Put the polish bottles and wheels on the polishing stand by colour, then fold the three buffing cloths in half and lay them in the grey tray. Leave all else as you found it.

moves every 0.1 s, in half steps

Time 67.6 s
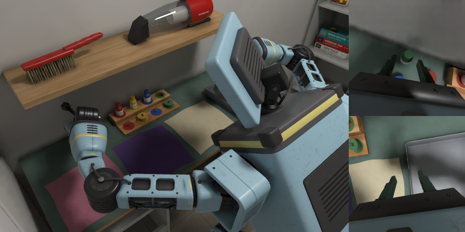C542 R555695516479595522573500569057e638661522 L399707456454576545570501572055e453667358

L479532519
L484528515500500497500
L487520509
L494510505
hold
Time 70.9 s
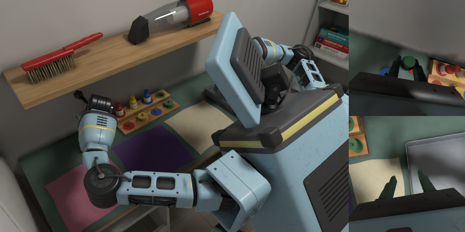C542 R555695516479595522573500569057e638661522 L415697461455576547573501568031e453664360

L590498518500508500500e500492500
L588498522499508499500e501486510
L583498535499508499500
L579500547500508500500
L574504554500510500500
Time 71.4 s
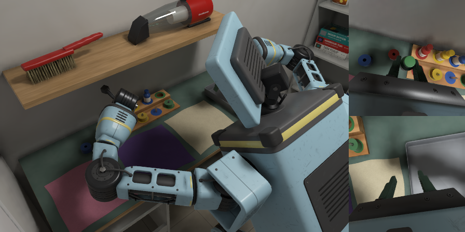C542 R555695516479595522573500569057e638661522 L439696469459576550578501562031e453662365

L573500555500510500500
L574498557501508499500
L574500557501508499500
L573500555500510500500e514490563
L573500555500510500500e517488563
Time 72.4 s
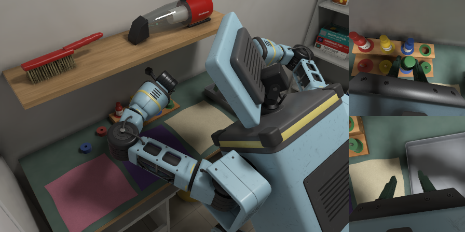C542 R555695516479595522573500569057e638661522 L478697501469576557588501548031e463660399

L554508573500512500500
L534510575500510500500
L513510573501508499500
L493514563
L482516554
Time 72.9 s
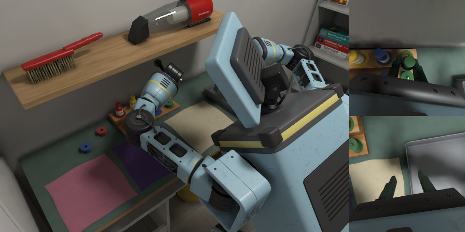C542 R555695516479595522573500569057e638661522 L485700520474577559591500541031e473662415

L484514539501500501500
L492510524
L495506510
hold
hold
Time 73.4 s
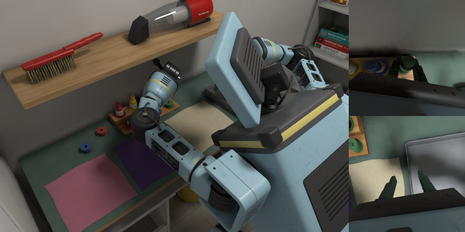C542 R555695516479595522573500569057e638661522 L483702526473576559591500540031e477664419

hold
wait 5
L499502499
L500504500
L500506500
L500508500
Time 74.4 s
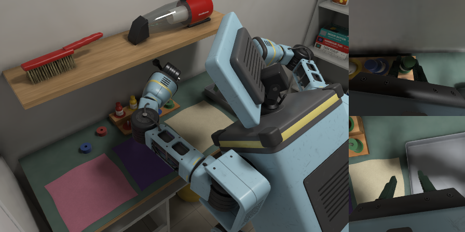C542 R555695516479595522573500569057e638661522 L483703526473576559591500540031e477664419

L499510501
L499510501
L500512500
L501512499
L500516500
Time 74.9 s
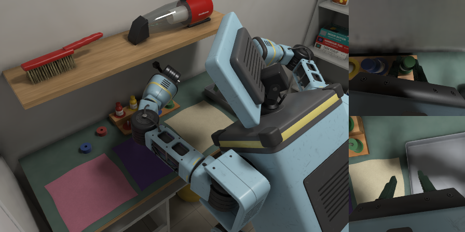C542 R555695516479595522573500569057e638661522 L483707526473576559591500541031e477666419

L500518500
L500514500
L500510500
hold
hold
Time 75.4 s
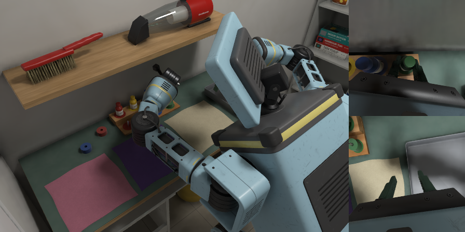C542 R555695516479595522573500569057e638661522 L483710526473576559591500540031e477667419

hold
L500500500500500500521
hold
hold
hold
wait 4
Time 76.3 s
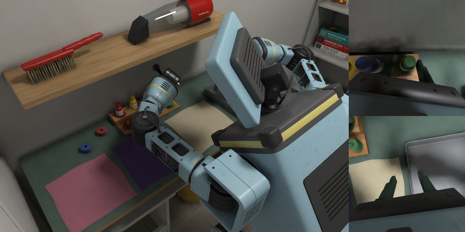C542 R555695516479595522573500569057e638661522 L483710526473576559591500540052e477667419

L503488492
L508476482
L512462472
L517456465
L519450461
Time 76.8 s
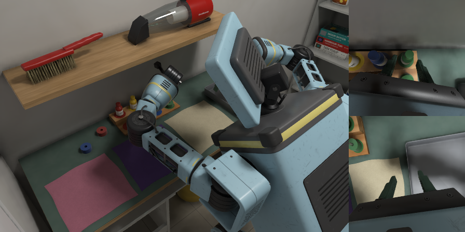C542 R555695516479595522573500569057e638661522 L486702521473576559591500540052e473663415

L516450461
L510454461497500500500
L498466456496498498503
L470486446497494497500
L442504437496490496505
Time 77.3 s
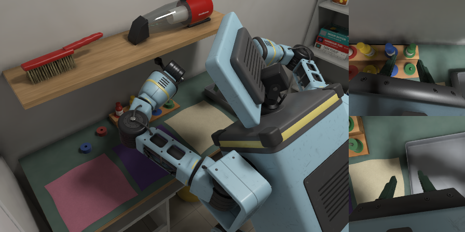C542 R555695516479595522573500569057e638661522 L485692508473577558591500542055e468658407

L428512433494490497500e462502435
L426512432494490497500e465502432
L426512432494488497500e469506434
L426514432493488495504e473508435
L428514433493490495500e477506437
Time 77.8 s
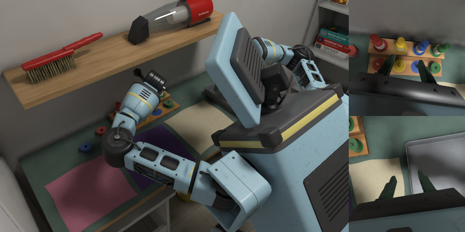C542 R555695516479595522573500569057e638661522 L465696490470581551586500552061e458659389

L426512432494490497500e480504434
L426512432494490497500
L428514433494488497504
L426518437494488497500
L424524444494490497500
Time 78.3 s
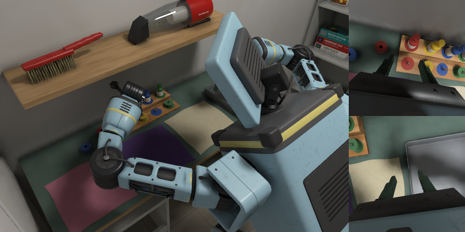C542 R555695516479595522573500569057e638661522 L445700472468584543580500560065e454661372

L420532454494492497500
L421538464496492496503
L436534475497494497500
L454526483499496499500
L475514490
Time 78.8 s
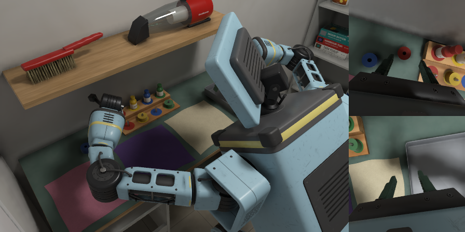C542 R555695516479595522573500569057e638661522 L426708463468587538576500565068e453666365

hold
hold
hold
hold
L497506503
L494514508499500501497
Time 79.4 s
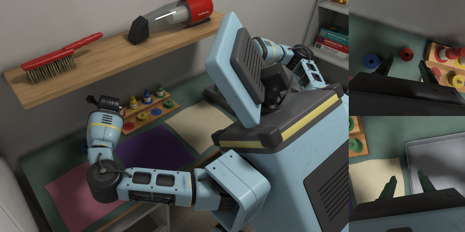C542 R555695516479595522573500569057e638661522 L425709463468586538576500565068e453666365

L491524511
L490530512
L488534514e501506518
L488532514499500501497
L490524512
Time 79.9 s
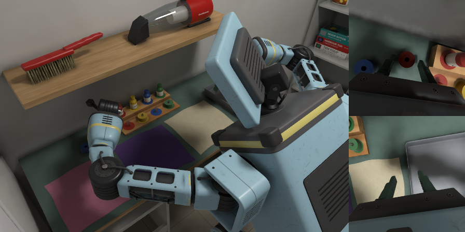C542 R555695516479595522573500569057e638661522 L422717466467587537576501565062e453668370

L494518508
L496510504
hold
hold
hold
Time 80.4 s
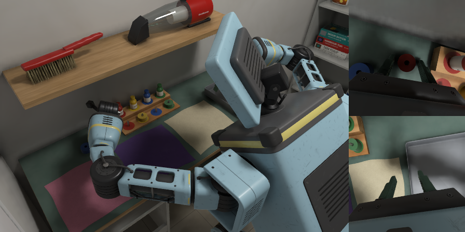C542 R555695516479595522573500569057e638661522 L421720468467587537576501565062e453669371

L500500500500500500496
hold
L500500500500500500496
hold
L500500500500500500496
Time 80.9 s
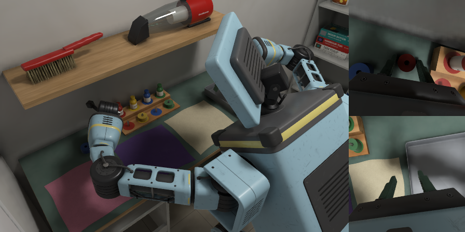C542 R555695516479595522573500569057e638661522 L421720468467587537576501565050e453669371

hold
L500500500500500500496
hold
L500500500500500500496
hold
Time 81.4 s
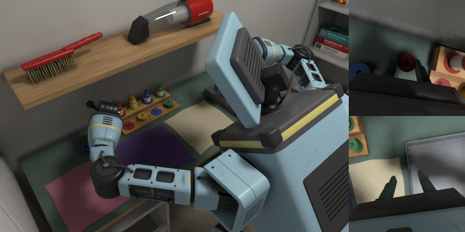C542 R555695516479595522573500569057e638661522 L421720468467587537576501565042e453669371

L500500500500500500496
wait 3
L501486499
L504470496
L505454493
L507446493
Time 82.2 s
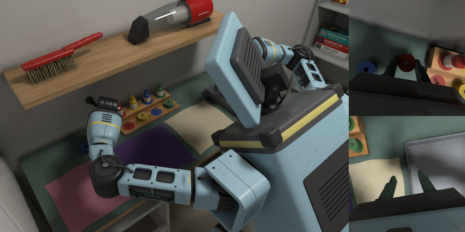C542 R555695516479595522573500569057e638661522 L422712467466587537576501565042e453667370

L514446498
L524454502
L545474513500504500500
L564492525500506500500
L574502530500506500500
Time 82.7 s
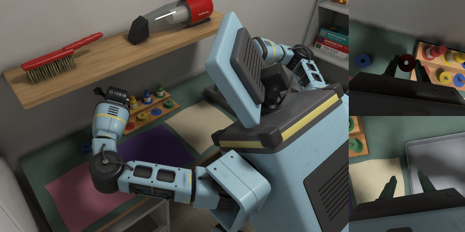C542 R555695516479595522573500569057e638661522 L434704470467587538578502563042e454664371

L574504530499504499500e504492528
L567508528499504499500e505494526
L556510525e505496523
L540510517e503502519
L525508510e502502511
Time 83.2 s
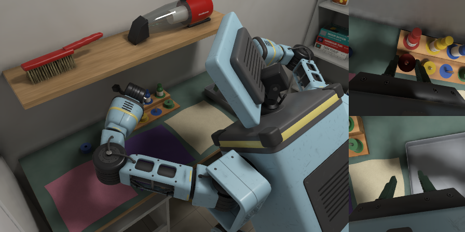C542 R555695516479595522573500569057e638661522 L449706476469587538579501561042e455663378

L513506505
hold
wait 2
L500502497
L500504497
L499510499
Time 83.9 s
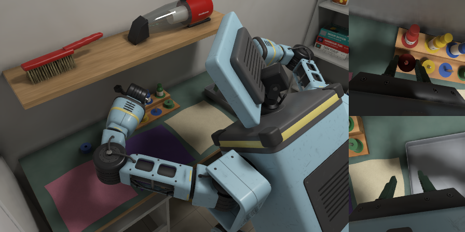C542 R555695516479595522573500569057e638661522 L450707476469587538579501561042e455663378

L499514499
L500516500
L500514500
L500518500
L500520500
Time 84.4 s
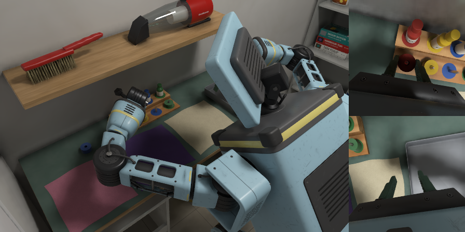C542 R555695516479595522573500569057e638661522 L450711476469587538579501561042e455665378

L500522500
L500522500
L499518501
L500514500
hold
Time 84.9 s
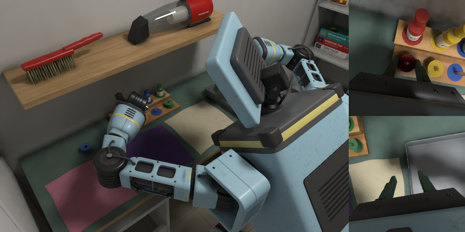C542 R555695516479595522573500569057e638661522 L450717476469587538579501561042e455667378

L500502500
hold
hold
L500500500500500500516
hold
hold
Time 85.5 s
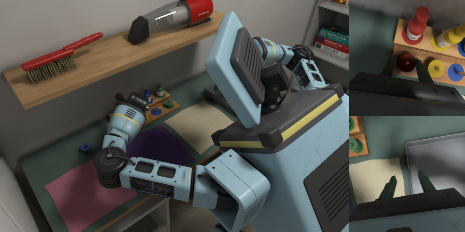C542 R555695516479595522573500569057e638661522 L450717476469587538579501561057e455667378

hold
hold
hold
L503488494
L509474489
L516458482
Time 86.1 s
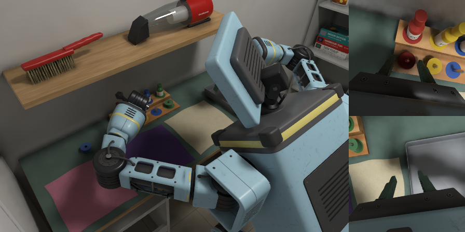C542 R555695516479595522573500569057e638661522 L451713474469587538579501561058e455666377

L518452478
L505454471
L490466463500498500503
L461484454500496500500
L436502445500496500500
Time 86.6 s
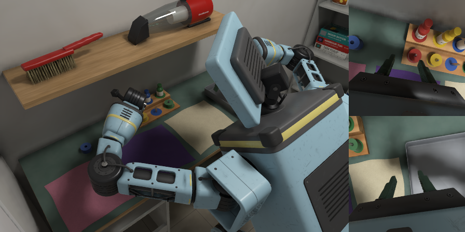C542 R555695516479595522573500569057e638661522 L447705464468587538578501563061e453663369

L423508440500494500500e497504438
L423508440500494500504e500502441
L426508440500494500500e501508445
L426510440500494500500e504508445
L425508442500494500500
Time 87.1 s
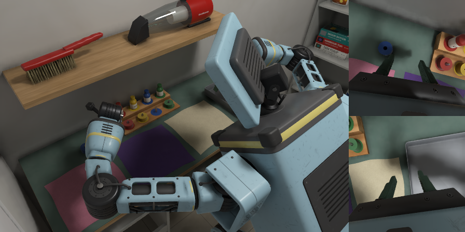C542 R555694516479595522573500569057e638661522 L426707448466587536574501567065e453665353

L426504443500494500503
L441508451500496500500
L459504467501496501500
L479502484
L493502495
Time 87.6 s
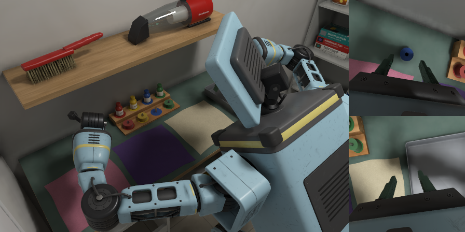C542 R555695516479595522573500569057e638661522 L414708439465586536572501569068e454666345

hold
L500500500
L500500500
L498506504
L495516507500500500497
L490526509
L487530512500500500496
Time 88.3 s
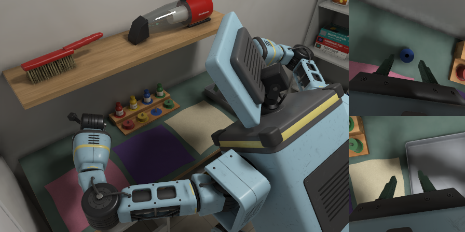C542 R555695516479595522573500569057e638661522 L413711440465587535572501569065e454667346

L487534515
L487534515
L488526511
L493518507
L494510503
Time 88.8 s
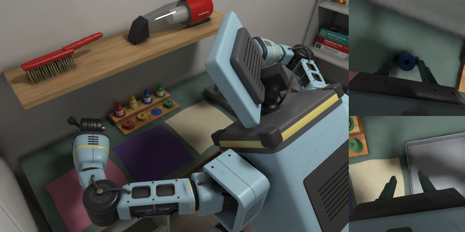C542 R555695516479595522573500569057e638661522 L410719443465587535572501569063e454670350

L499504501
hold
hold
L500500500500500500496
hold
hold
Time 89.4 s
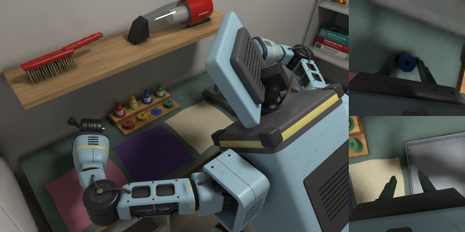C542 R555695516479595522573500569057e638661522 L410720444465587535572501569059e453670351

L500500500500500500496
hold
L500500500500500500496
hold
L500500500500500500496
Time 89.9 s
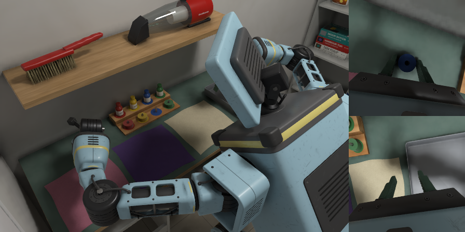C542 R555695516479595522573500569057e638661522 L410720444465587535572501569051e453670351

hold
L500500500500500500496
hold
L500500500500500500496
hold
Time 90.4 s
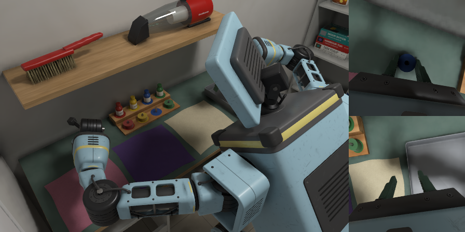C542 R555695516479595522573500569057e638661522 L410720444465587535572501569042e453670351

hold
hold
L500500500500500500496
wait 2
L501484499
L501466499
L501446499e500476500
L504436502500500497500
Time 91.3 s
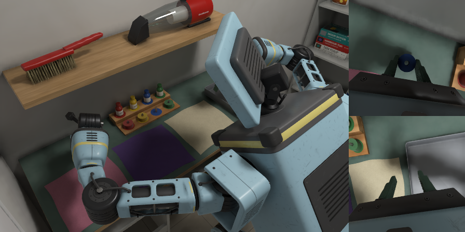C542 R555695516479595522573500569057e638661522 L410711443465587535572501569042e454667350

L518444513500502497500
L534462528499504499500
L552482545500506500500
L567494555500508500500
L574502560500508500500
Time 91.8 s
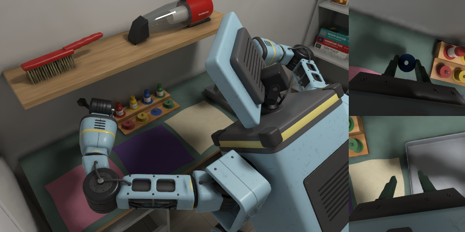C542 R555695516479595522573500569057e638661522 L423704454467587537576501566042e453664356

L574502563500508500500
L572502561500508500500e501490548
L574502560500508500500
L575500561501508499500
L575500561501508499500
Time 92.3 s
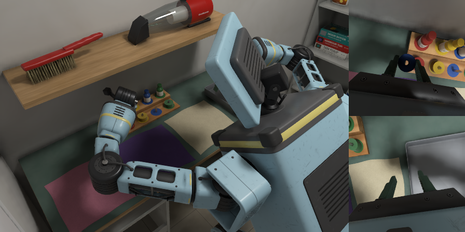C542 R555695516479595522573500569057e638661522 L443704470470587540580500560042e454663370

L572500561500508500500
L572500561500510500500
L574502560500508500500
L574502560500508500500e520490566
L575500561500508500500
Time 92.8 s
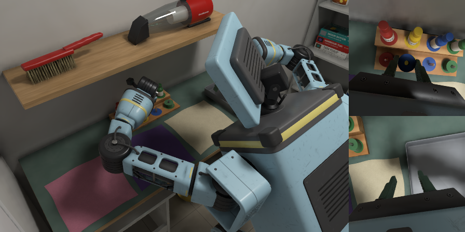C542 R555695516479595522573500569057e638661522 L464705487474587542585500553042e458661387

L574500560500508500500
L566506554500506500500
L555508545500504500500
L541508533
L526508522
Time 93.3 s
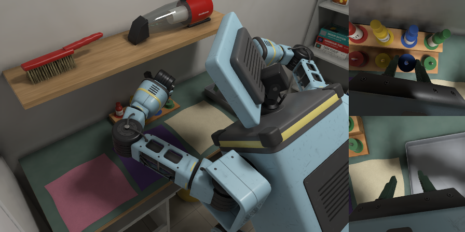C542 R555695516479595522573500569057e638661522 L479706499475587542587501550042e464661403

L512506510
hold
hold
L500502500
L499506501
L499510501
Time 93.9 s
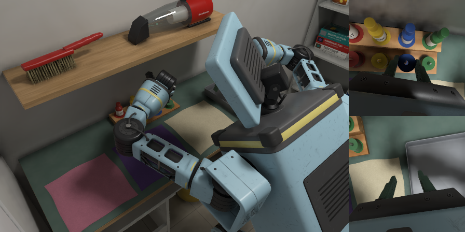C542 R555695516479595522573500569057e638661522 L480708500475587542587500550042e465662404

L500514500
L500516500
L500516500
L500518500
L500520500
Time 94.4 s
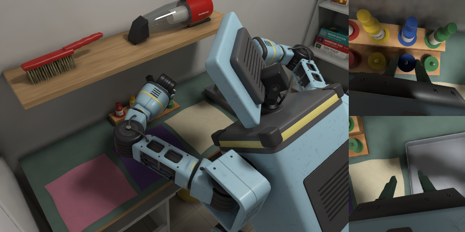C542 R555695516479595522573500569057e638661522 L480712500475587542587500550042e465664404

L500522500
L500522500
L500518500
L499512499
L499508499
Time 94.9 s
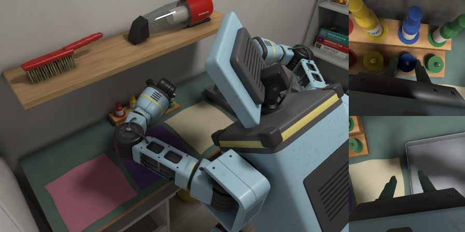C542 R555695516479595522573500569057e638661522 L479717500475587543587500550042e465667404

hold
hold
L501500501500500500516
hold
L500500500
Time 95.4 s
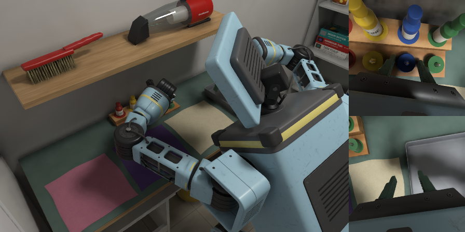C542 R555695516479595522573500569057e638661522 L480717500475587543587500550058e465667404

hold
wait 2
L503488494
L508474488
L512460481
L514452477
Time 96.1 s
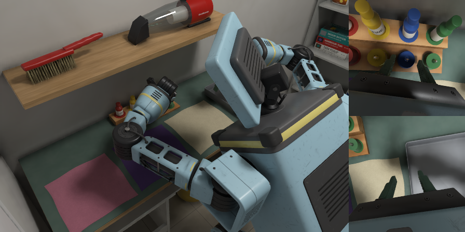C542 R555695516479595522573500569057e638661522 L481712497475587543587500550058e464664403

L515452472499504499500
L521458470496508498500
L524470464492516497500
L530482462489522497500
L530488459486524497500e492484480
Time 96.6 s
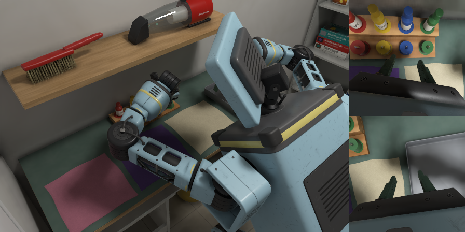C542 R555695516479595522573500569057e638661522 L487702488481590540592501540058e462659397

L530488459486526497500e494482481
L530488459485526495500
L530490459486524494500
L531488460487524495500
L530488459486524497500
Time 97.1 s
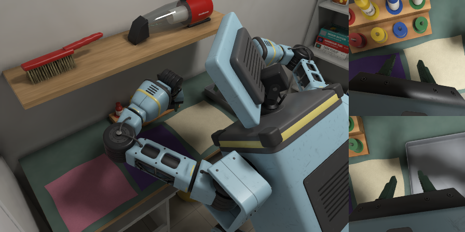C542 R555695516479595522573500569057e638661522 L495699477493595532598501517058e460656393

L524490467489520497500
L517494477492514497500
L508496488496508498500
hold
hold
